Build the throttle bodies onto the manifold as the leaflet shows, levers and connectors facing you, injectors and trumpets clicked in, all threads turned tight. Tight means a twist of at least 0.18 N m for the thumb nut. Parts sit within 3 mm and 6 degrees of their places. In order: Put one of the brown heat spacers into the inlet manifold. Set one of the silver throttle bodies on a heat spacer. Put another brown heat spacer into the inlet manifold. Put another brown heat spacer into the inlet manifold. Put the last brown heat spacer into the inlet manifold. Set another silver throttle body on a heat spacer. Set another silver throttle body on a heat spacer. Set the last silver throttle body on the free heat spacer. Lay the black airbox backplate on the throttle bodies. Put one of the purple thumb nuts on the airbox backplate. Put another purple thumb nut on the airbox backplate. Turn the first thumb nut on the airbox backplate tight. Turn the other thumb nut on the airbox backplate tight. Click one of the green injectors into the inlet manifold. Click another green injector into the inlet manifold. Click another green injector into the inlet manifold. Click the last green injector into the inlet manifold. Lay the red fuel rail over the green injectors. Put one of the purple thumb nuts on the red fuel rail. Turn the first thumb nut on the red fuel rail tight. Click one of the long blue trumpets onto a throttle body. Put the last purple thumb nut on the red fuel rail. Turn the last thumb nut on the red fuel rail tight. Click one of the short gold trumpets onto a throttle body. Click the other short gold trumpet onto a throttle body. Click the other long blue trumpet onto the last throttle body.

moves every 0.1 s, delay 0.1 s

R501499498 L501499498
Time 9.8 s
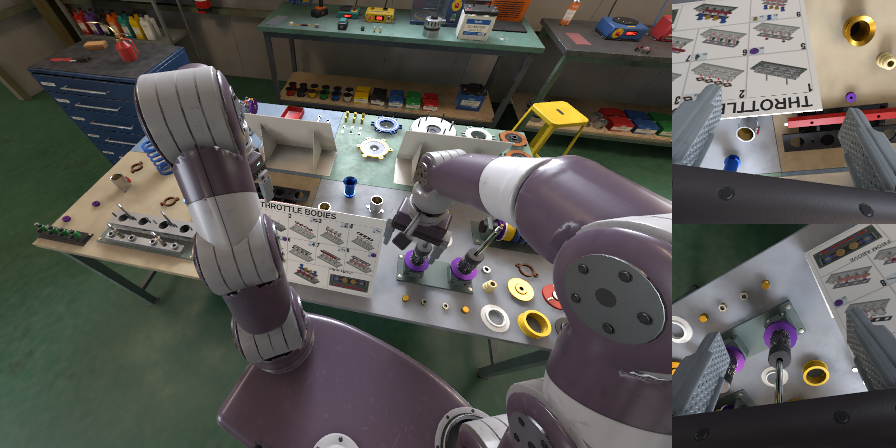C554 R539632323500600500412500548094e549542263 L442635369500600500412500547094e460544311 E529554

R505502495500501500500 L506500496500499500500
R513508491500502500500 L516503491500497500500
R526516483500503500500 L530507484500493500500
R539523475500505500500 L543510477500490500500
R546528471501506500500 L551512474500489500500
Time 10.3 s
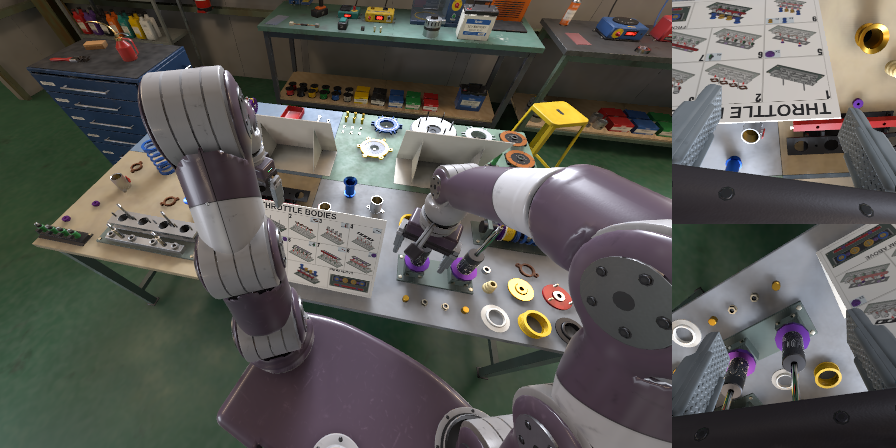C554 R547637318500600500414500551094e551542261 L451638365500600500409500541094e463543308 E529554

R548530469500507500500 L555514472500488500500
R548530469500507499500 L553513473500488500500
R549531469500507499500 L550513474500489499500
R549531469500506499500 L540510478500491499500
R549531469500506499500 L528507485500494499500
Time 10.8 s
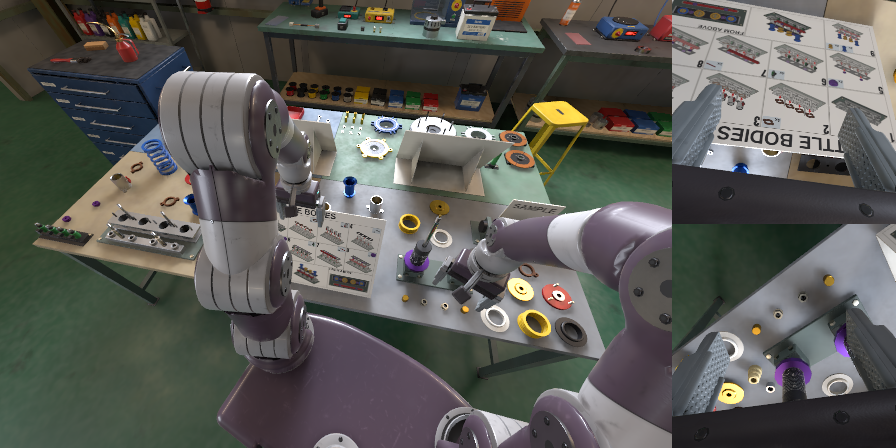C554 R572653304499600501421499561094e559543260 L477645352499600500402499521094e472541301 E529554

R548530469500507499500 L516503492500497498500
R548530469499507499500 L506501496
R546530471499506498500
R544529472500506498500 L500499499500500500500
R536523476500505498500 L500499499
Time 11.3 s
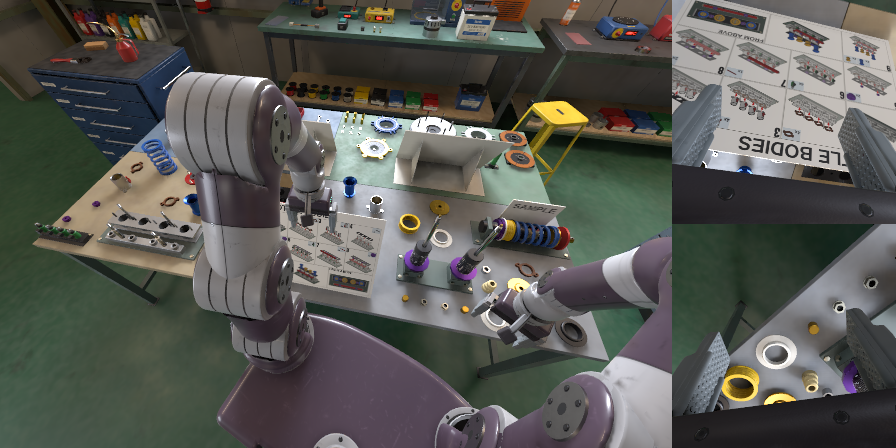C554 R596670289499600500428499570094e576549264 L483647349500600500401500517094e474541300 E529554

R526515483500504498500
R514508490
hold
R500500499499500499500
hold
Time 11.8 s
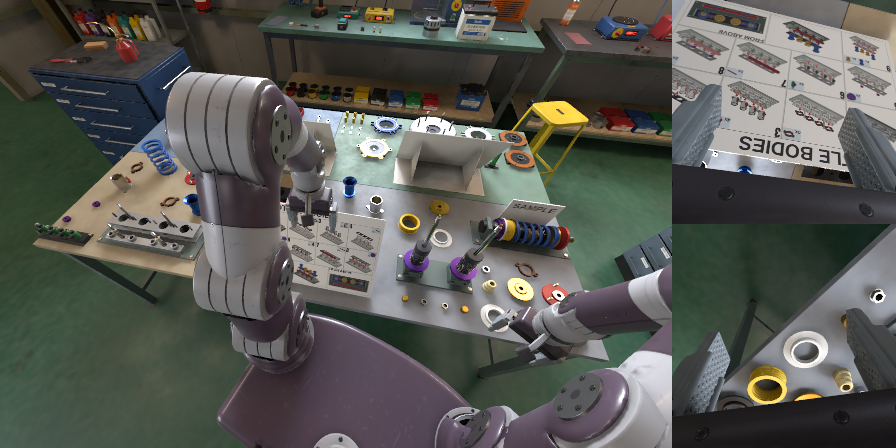C554 R606676283500600501432499573094e587555264 L483647349500600500401500517094e474541300 E529554

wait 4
R499499499 L499499499
hold
hold
R500499499 E503498
E520486
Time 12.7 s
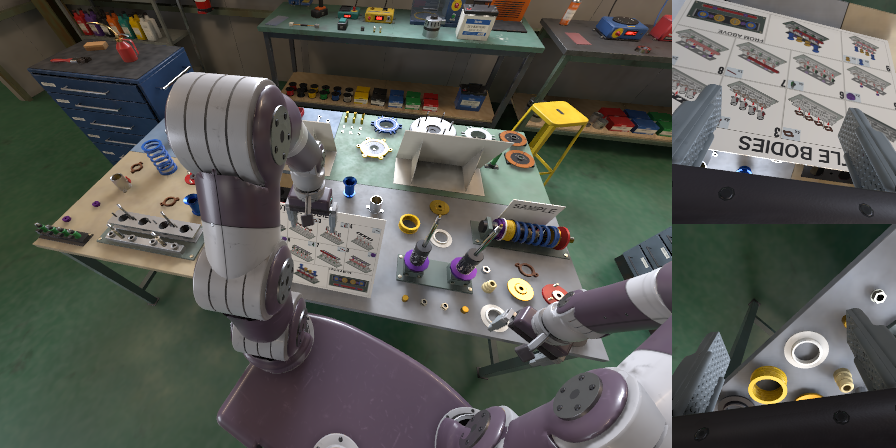C554 R606676283500600500432500573094e586555264 L483646349500600500401500517094e474541300 E529554

E545468
R499499499 E564454
L499499499 E563454
hold
hold
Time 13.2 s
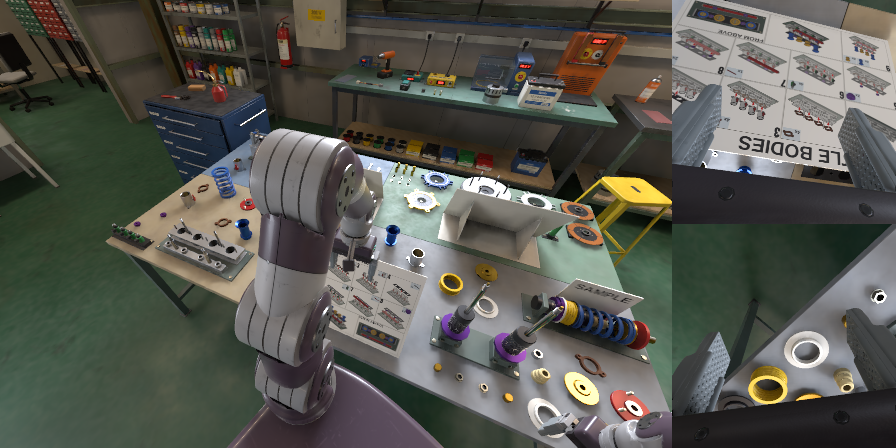C544 R615680254500600500451500587094e592558241 L512650348500600500408500540094e491544302 E542544

hold
hold
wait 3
R499500499 L499500499
R499506499e502506500 L499506499e500506501
R500514499e502514501 L499514499e501514501
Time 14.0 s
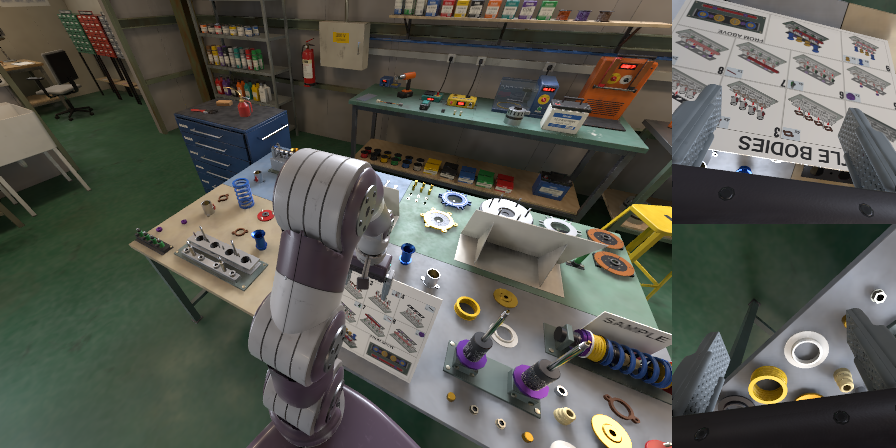C542 R616681248500600500455500589094e593560236 L517651347500600501410500544094e495546302 E545542

R500521500e503521501 L499521499e501520502
R500524500e503523501 L499524499e502521503
R499521499e502521501 L499522499e501520502
R499515499e499517499 L500515500e499518499
R499508499e495511497 L500507500e498514495
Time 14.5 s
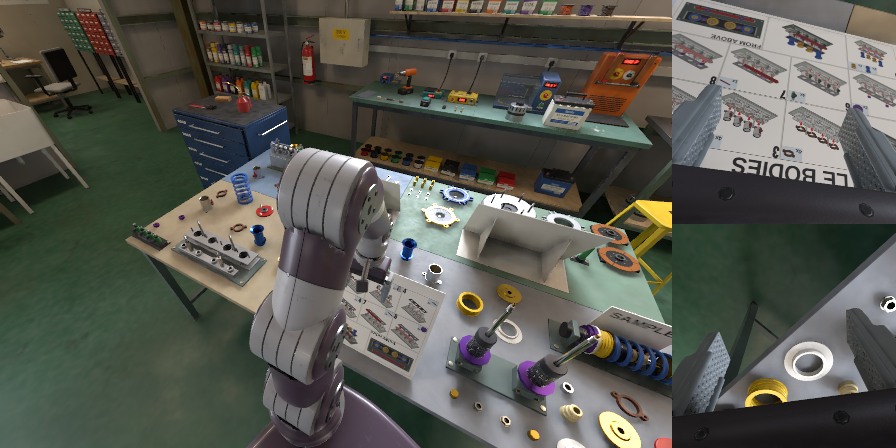C542 R617682248500600500455500589094e594560237 L517653346500600500410500544094e495546303 E545542

L499502499
hold
hold
hold
hold
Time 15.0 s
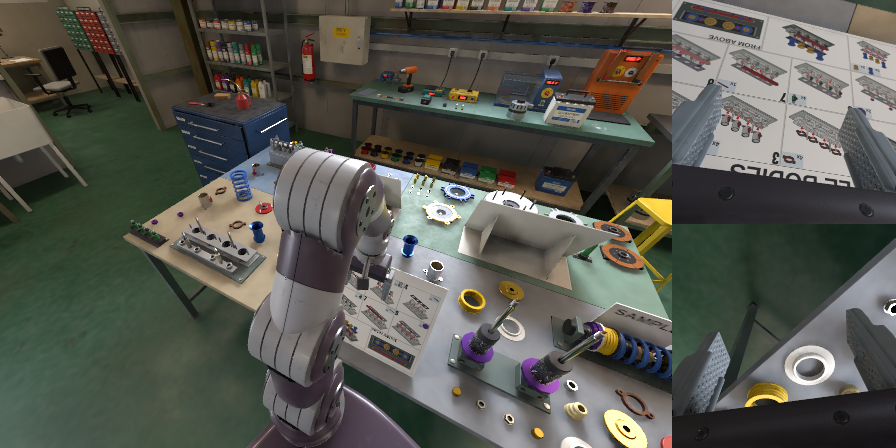C542 R617680248500600500455500589094e593559236 L517651347500600501410500544094e495545302 E545542

E487503
E459509
L499499499 E424517
E393524
E376527
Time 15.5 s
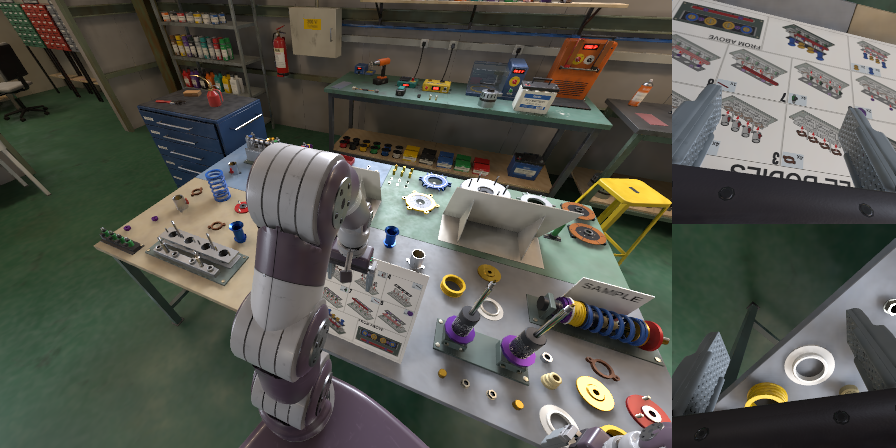C545 R611680270500600500439500579094e590558254 L494650348500600500404500526094e481544300 E534544

E375527
E393524
E425517
hold
hold
